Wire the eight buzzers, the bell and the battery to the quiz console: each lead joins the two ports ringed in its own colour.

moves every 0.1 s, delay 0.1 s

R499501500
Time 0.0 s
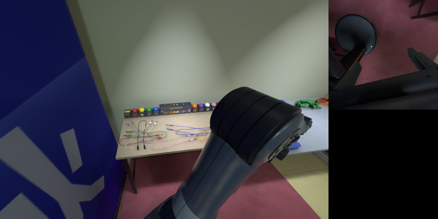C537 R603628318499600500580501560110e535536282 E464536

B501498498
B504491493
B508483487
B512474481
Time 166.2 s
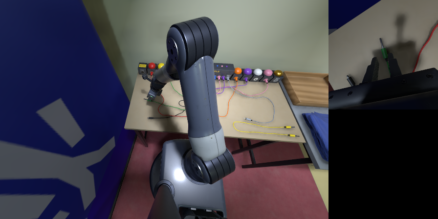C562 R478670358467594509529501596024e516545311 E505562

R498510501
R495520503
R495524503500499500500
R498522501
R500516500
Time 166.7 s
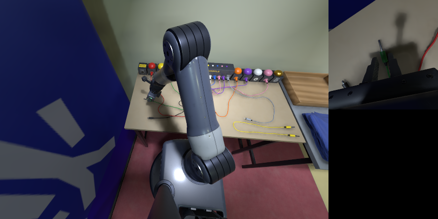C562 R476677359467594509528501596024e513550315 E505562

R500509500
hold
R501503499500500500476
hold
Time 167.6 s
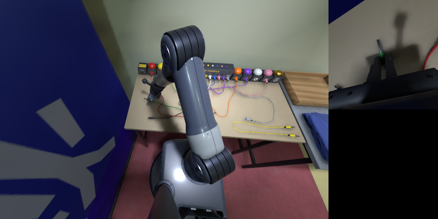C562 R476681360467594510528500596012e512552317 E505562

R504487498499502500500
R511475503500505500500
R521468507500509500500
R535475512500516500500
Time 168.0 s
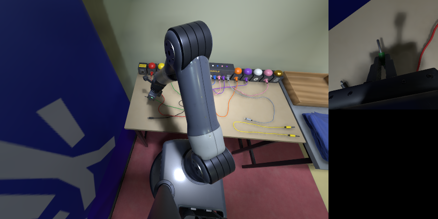C562 R479673361468594511534501594012e515548314 E505562

R545489516500521500500
R551497519500524500500
R552499520500525500500
R553500520501525500500
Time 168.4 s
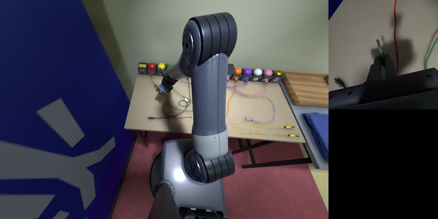C562 R498668368472594520561501579012e525543312 E505562

R554500519500525499500
R554500519500525499500
R555500520500526500500
R556500520500527500500
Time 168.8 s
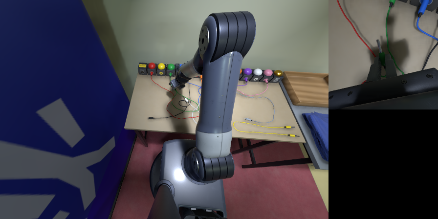C562 R521668377482594529586501551012e534542313 E505562

R556500521500527499500
R555502522500526499500
R552504524501525499500
R538512527501521500500
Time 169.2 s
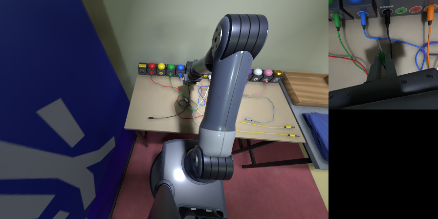C562 R545668387495594533599501513012e544545317 E505562

R522517528500515500500
R510516521500508499500
R504511512501504499500
R500505504
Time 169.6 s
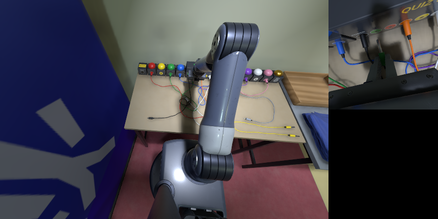C563 R553674397502594534600500494012e547553324 E505562

hold
hold
hold
hold
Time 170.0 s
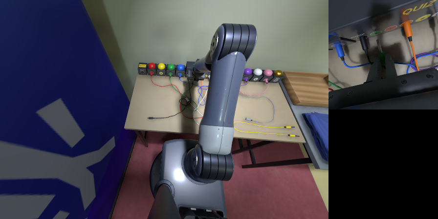C562 R553675398502594534600500493012e547554325 E505562

hold
hold
hold
hold
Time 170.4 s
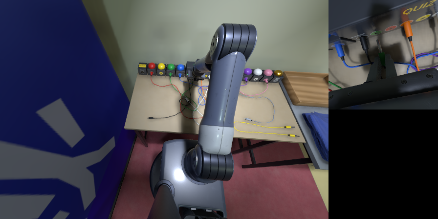C562 R553675397502594534600500493012e547554325 E505562

hold
R501501503499500501500
R501502507499501501500
R501502509
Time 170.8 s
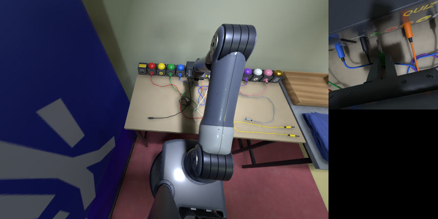C562 R554675399502594533600501493012e547554326 E505562

R501500510
R501500511
R501500512501500500500
R501500513
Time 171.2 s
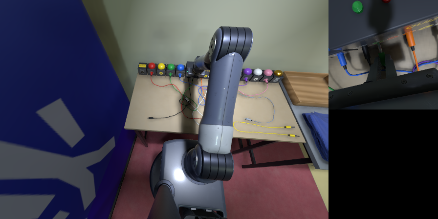C562 R554675403502594533600501492012e547557328 E505562

R501499513502500500500
R501499513
R501499514
R501499516
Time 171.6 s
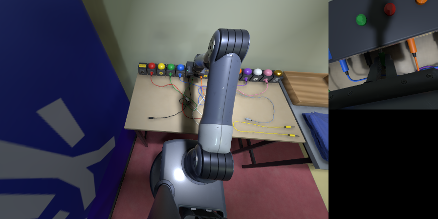C562 R554675407502594533600501492012e547559330 E505562

R501499514503500499500
R501499510
hold
hold
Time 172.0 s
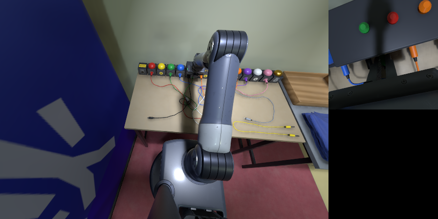C562 R554675409503594533600500492012e547561331 E505562

hold
hold
R500499505502500500500
R500499500500500501510
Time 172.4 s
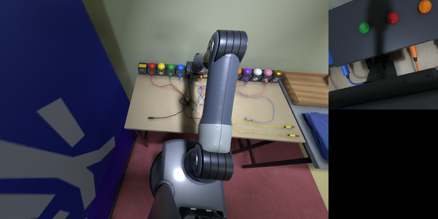C562 R554675409503594533600500492012e547561331 E505562

R499499499
hold
hold
hold
